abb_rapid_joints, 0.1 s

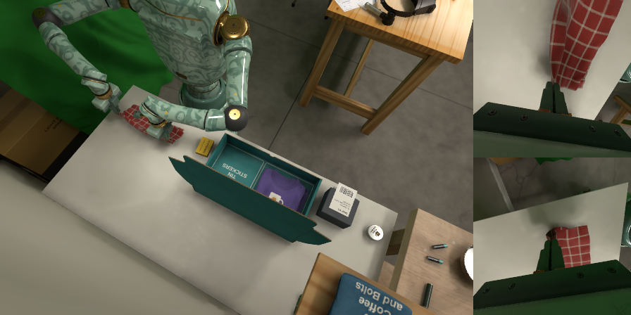R joints 99 38 -103 112 111 -92 13, 449 -150 851, -1 0 -100, -100 1 1, 2. L joints 84 32 -85 109 111 -110 21, 453 111 853, 0 0 -100, -100 0 0, 2. Torso joints 266. Base. Camera 792 599 1864, -36 -17 -92, -46 89 2
T_ROB_R: MoveAbsJ [98.5,38.0,-103.3,111.9,110.7,-92.5,13.2], vmax, fine, tool0;
T_ROB_R: g_MoveTo 1.8;
T_ROB_L: MoveAbsJ [84.2,32.3,-85.5,108.5,111.1,-109.8,21.0], vmax, fine, tool0;
T_ROB_L: g_MoveTo 1.8;
Set_torso [265.7];
Set_base [0.0,0.0,0.0];

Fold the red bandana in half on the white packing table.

T_ROB_R: MoveAbsJ [96.3,36.9,-102.9,107.6,108.9,-91.3,9.9], vmax, fine, tool0;
T_ROB_L: MoveAbsJ [82.2,31.2,-84.8,104.3,108.5,-108.6,17.3], vmax, fine, tool0;
T_ROB_L: g_MoveTo 2.1;
